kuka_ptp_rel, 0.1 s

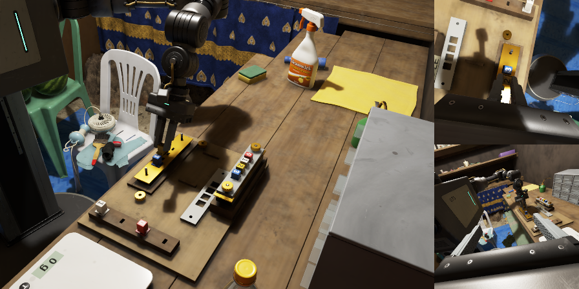R joints 32 61 11 127 -65 51 -98, 364 -262 331, -4 98 -20, 100 3 -2, 110. L joints 91 51 -93 121 -62 2 -96, 474 204 83, 10 -43 -90, -97 -23 0, 17. Torso joints 624. Camera 1031 -273 655, -49 62 -61, 76 65 5

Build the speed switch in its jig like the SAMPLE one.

R: PTP_REL {A1 0.04, A2 0.00, A3 -0.07, A4 -0.06, A5 -0.02, A6 0.00, A7 -0.05}
L: PTP_REL {A1 -0.01, A2 -0.03, A3 0.00, A4 -0.06, A5 0.00, A6 0.02, A7 -0.02}
L: GRIP(0.0)
